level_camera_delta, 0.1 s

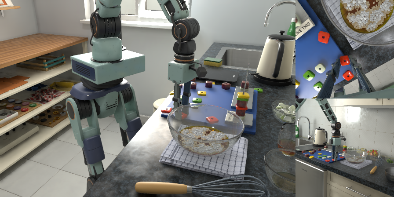R 118 407 799, 0 100 0, -65 1 -76, 34. Base. Camera 442, 0 41 91, 100 0 0

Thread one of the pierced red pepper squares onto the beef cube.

R506470504500500500498
